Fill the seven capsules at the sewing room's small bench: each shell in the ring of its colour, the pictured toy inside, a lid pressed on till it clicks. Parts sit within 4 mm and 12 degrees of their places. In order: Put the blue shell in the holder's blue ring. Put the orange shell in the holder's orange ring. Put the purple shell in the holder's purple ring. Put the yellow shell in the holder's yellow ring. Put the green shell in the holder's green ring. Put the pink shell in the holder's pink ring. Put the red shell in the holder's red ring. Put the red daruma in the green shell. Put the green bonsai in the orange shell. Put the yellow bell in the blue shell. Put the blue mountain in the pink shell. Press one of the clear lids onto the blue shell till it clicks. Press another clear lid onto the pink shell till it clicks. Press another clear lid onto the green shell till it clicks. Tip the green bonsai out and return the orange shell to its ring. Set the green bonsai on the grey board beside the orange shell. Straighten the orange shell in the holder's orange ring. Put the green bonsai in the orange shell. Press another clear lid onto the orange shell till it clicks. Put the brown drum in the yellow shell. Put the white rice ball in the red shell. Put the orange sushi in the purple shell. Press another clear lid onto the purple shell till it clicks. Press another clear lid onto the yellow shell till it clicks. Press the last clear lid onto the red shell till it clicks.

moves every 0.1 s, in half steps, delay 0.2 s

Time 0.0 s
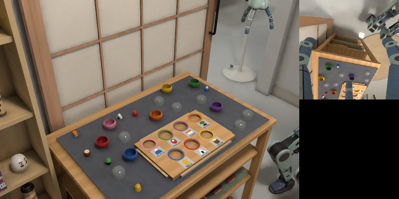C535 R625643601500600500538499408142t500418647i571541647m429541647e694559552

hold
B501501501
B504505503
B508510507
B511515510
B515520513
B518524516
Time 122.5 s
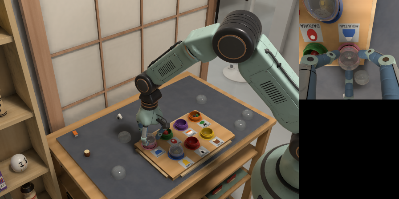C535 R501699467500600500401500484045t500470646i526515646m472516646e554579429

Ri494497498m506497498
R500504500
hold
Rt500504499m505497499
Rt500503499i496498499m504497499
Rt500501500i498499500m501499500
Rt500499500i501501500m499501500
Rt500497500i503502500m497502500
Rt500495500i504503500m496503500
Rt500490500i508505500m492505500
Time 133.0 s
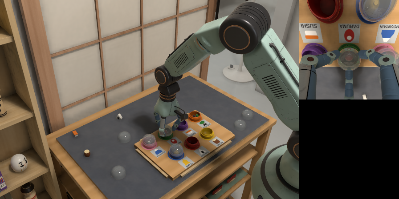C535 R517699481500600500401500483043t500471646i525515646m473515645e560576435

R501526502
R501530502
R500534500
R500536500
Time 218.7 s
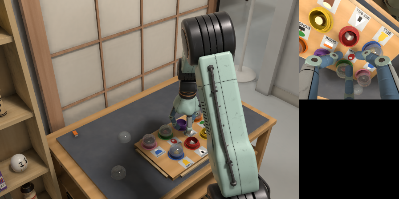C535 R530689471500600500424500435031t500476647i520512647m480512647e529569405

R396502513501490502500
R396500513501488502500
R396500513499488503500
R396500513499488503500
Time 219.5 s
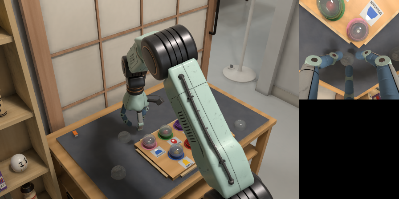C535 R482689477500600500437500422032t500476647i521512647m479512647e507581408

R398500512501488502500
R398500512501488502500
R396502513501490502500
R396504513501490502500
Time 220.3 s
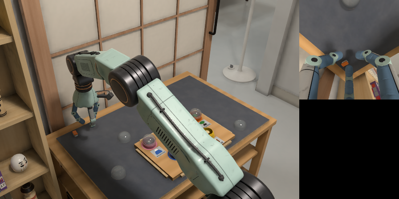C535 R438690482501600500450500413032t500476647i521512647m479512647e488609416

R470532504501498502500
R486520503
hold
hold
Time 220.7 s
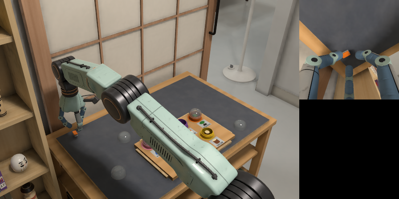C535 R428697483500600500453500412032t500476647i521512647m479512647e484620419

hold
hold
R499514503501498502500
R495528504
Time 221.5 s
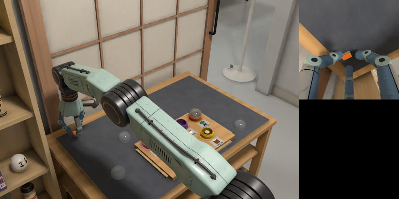C535 R427703484499600501454500411032t500476647i521512647m479512647e484622419

hold
R500502500
hold
hold
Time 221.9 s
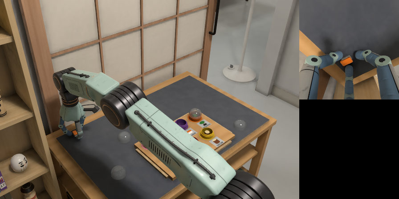C535 R427707484499600501454501411032t500476647i521512647m479512647e483624419

Rt500505500i495497500m505497500
hold
Rt500505500i495497500m505497500
Rt500505500i495497500m505497500
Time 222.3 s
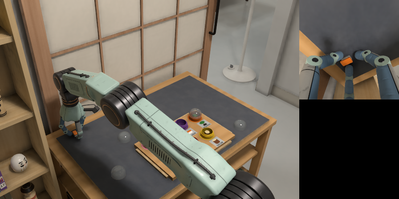C535 R427707484499600501454501411024t500480647i518510647m482510647e483624419

Rt500501500i498499499m502499499
Rt500504499i495497498m505497498
R500498500
R500486500i496498498
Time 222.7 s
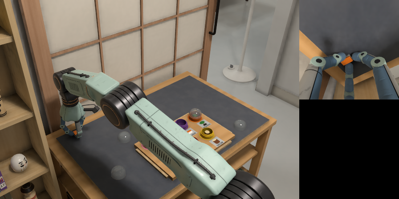C535 R427707484499600501454501411016t500483647i513507646m486508646e483624419

R502470499i498499499
R506450500500504500500m503497498
R518438502500510500500t500503498
R544436504500522500500
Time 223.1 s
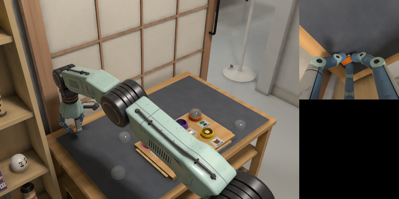C535 R428701484499600501453501412014t500484647i511506645m487508646e484620418

R572446506500532500500
R589464507500536500500
R596484509497536499500
R594496509497536499500
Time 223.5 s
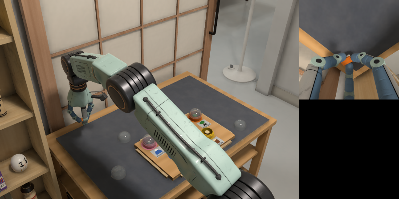C535 R442689485499600502436501423014t500484646i511506645m487508646e491604416

R592500508500536500500
R589500507500538500500
R589500507499538498500
R587500508499536498500m502496499
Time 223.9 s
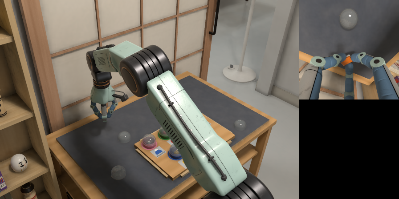C535 R462689487499600502417500445014t500484646i511506645m487508646e500593415

R587500508499536498500
R587500508499536498500
R586500508500536500500
R587500508500536500500
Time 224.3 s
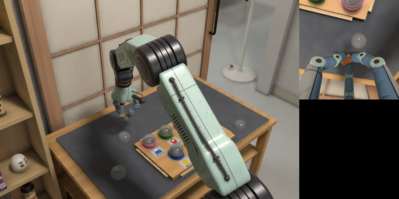C535 R479689488500600501406500466014t500484646i511507645m486508647e506588415

R589500507499536498500
R590500509499538498500
R593500510499538498500
R596500509500536500500
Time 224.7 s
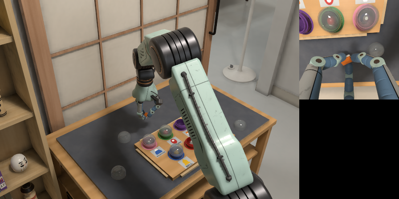C535 R501689490500600501400500497014t500484646i511507645m486508647e517583416

R596502509502534499500
R590508509499532498500
R579514506499528498500
R559522505500520500500
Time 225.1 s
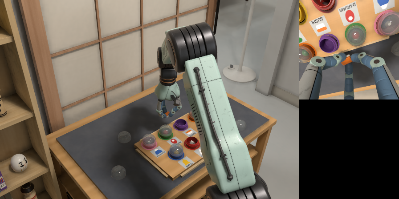C535 R522690492500600501403500524014t500484646i511507645m486508647e527581418

R539526503500514500500
R520518502
R504506501
R500500500501500497500
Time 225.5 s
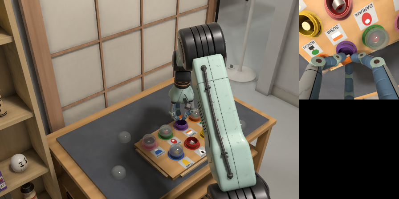C535 R531694493500600501406500535014t500484646i511507645m486508647e531582421

Rt500503499i499498499m504497498
hold
R497502499
R497512499
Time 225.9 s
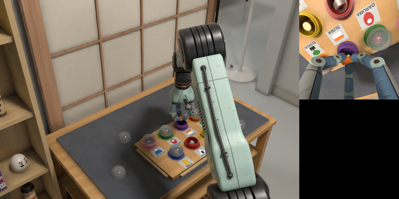C535 R531694493501600501406501535014t500484646i511506645m486508647e531582421

R497524497
R497526499
R498520501
R500510500
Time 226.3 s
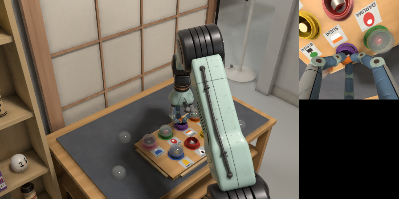C535 R531698493501600501406501535014t500484646i511506645m486508646e530583422

hold
Ri500499500m503496498
hold
Rt500503499m502497499
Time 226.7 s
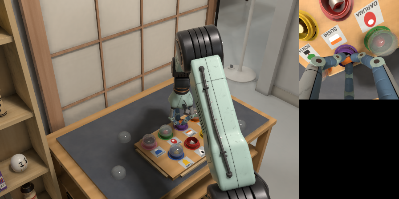C535 R531699493501600501406501535014t500484646i511506645m486508646e530584423

Rt500501500i499500500m501499500
Rt500499500i501501500m499501500
Rt500497500i503502500m497502500
hold
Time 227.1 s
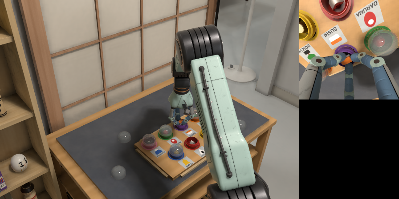C535 R531699493501600501406501535015t500483647i512506645m486508647e530584423

Rt500498500
Ri502501500m498501500
hold
Rm498501500
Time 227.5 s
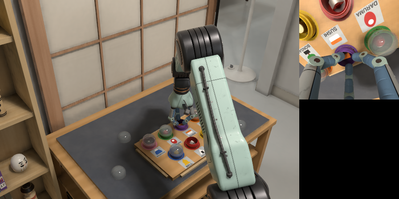C535 R531699493501600501406501535020t500480646i515508645m484509646e530584423

R500494500
R500488500m498501500
R500480500i501501501m500501500
R500474500i502501501
R500472500
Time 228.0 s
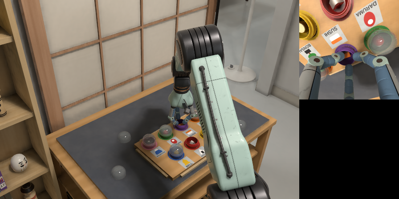C535 R531698493501600502406501535023t500480646i515508645m482510646e530583422

R500474500i501501501
R500484500
Ri501501500
hold
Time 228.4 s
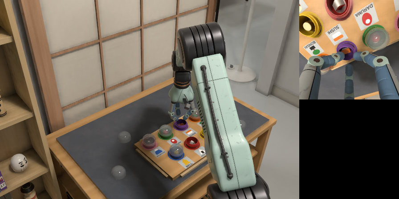C535 R531692493501600502406501535024t500480646i517510646m482511646e530581419

hold
R483492495t500488500i510506500m490505500
R465484491499500503500t500480500i517510500m483509500
R444486486
R426492483
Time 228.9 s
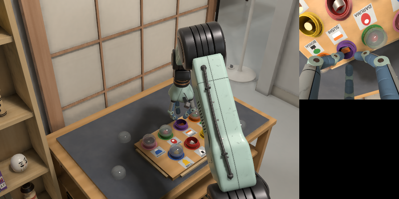C535 R528691492501600501406501535036t500473647i522513646m478513646e529580418

R412496480
R404498479
R401500477
R401500477498500501500
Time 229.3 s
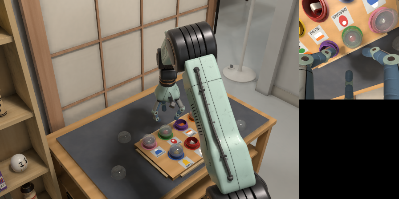C535 R514689489501600501406500535063t500460647i534520646m466519646e523579415

R403502477
R405508478499500503500
R417516480
R433524483499500503500
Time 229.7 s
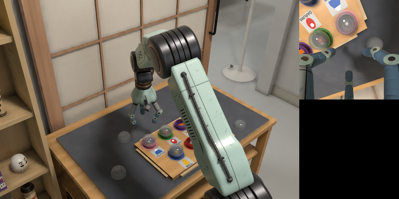C535 R490689483501600500406501535064t500460647i535520646m465520646e510582411

R452530489
R471530495
R487518498
R497506499
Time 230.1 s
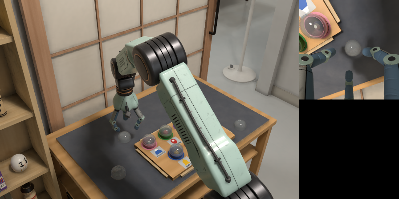C535 R478694480500600500406500535064t500460647i535520646m465520646e505586412

hold
hold
hold
hold
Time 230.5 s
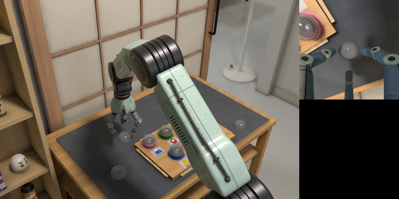C535 R476696480500600500406500535064t500460647i535520646m465520646e504587412

R500514500
R500530500
R499540498
R499540498
R499534498
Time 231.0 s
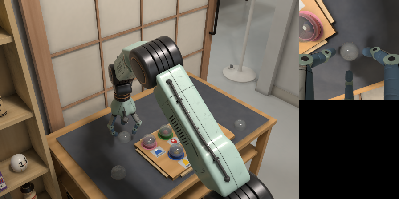C535 R476700480500600500406500535064t500460647i535520646m465520646e503589414

R499524498
R500512500
hold
hold
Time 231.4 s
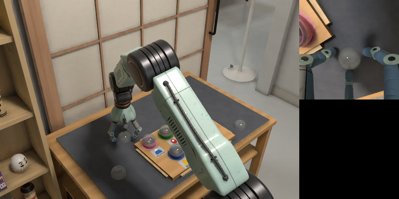C535 R476707479500600500406500535064t500460647i535520646m465520646e502592415

hold
Rt500505500i496498500m504498500
hold
Rt500505500i496498500m504498500
Rt500505500i496498500m504498500
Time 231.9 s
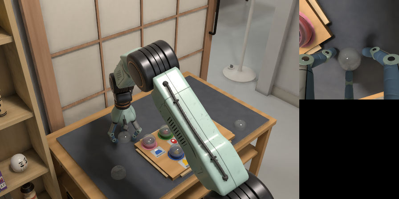C535 R476707480500600500406500535060t500463647i533519646m467519646e502592415

Rt500505500i496498500m504498500
Rt500505500i496498500m504498500
Rt500505500i496498500m504498500
Rt500499500i499499500m499500500
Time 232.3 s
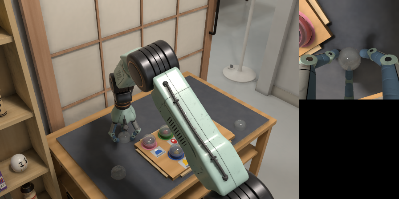C535 R476707480500600500406500535047t500470647i528516646m472517647e502592415

Rt500504498i495497498m505497498
Rt500508497i490494496m511493496
Rt500512496i486492495m515491495
Rm514492495
R500492500i488493496
R500478500
R503460501500498500500
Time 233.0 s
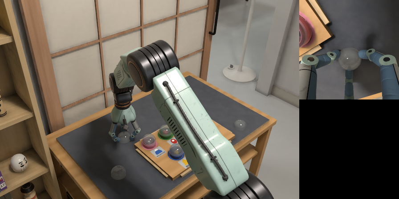C535 R476707480500600500406500535043t500471646i526515646m474515646e502592415

R509444501500494500500
R530436507500490500500
R558438514500484500500
R579454521499478498500
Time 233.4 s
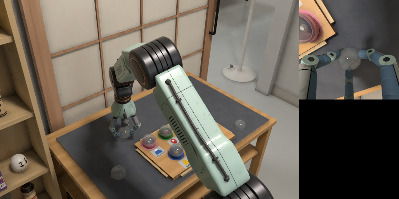C535 R477697480500600500405500532043t500472646i526515646m474515646e506586412

R596476526499474498500
R605492527500472500500
R607498526500472500500
R605500527499472498500
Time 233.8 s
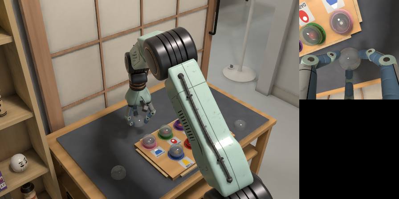C535 R496689485500600500401500515043t500472646i526515646m474515646e516581413

R605502527499472498500
R598506525501476497500
R588512522502480499500
R568518519500484500500
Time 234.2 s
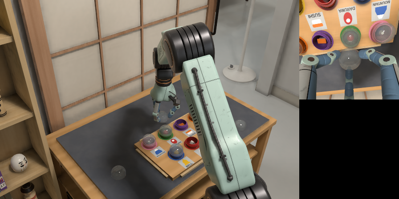C535 R516689490499600499400499496043t500472646i526515646m474515646e524580417

R547524513499490498500
R525524506501494497500
R509512501
R502502499500500500500
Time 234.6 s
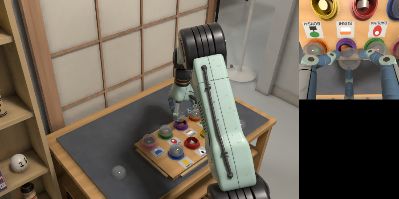C535 R532693494500600499401500484043t500472646i526515646m474515646e532583422

hold
hold
R503510501
R504520501
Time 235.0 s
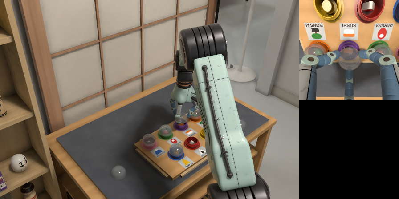C535 R533694494500600500401500483043t500471646i526515646m474515646e532583422

R503522501
R500516500
R500510500
R500508500
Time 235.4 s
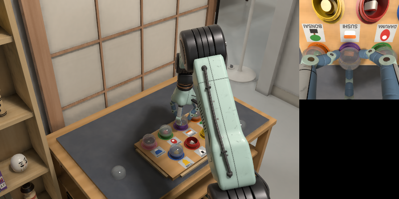C535 R533697494500600500401500483043t500471646i526515646m474515646e532584423

R500508500
R500508500
hold
hold
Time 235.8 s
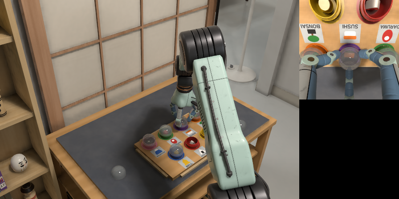C535 R533699494500600500401500483044t500471646i527515646m474515646e532585424

R500510500t500513495i483490493m516490493
R500512500t500523490i472484485m528483485
R500516500t500530485i464479477m536479477
R500522500i464479477m536479477
R500526500t500529485i464479477
R500530500
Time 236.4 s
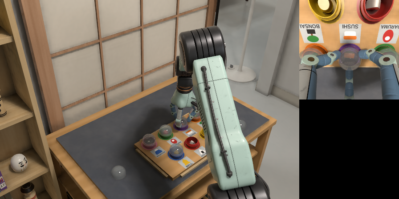C535 R533700494500600500401500483042t500473645i526515645m475515645e532585425

R500534500
R500538500
hold
R500536500
R500528500
R499522498
R500516500
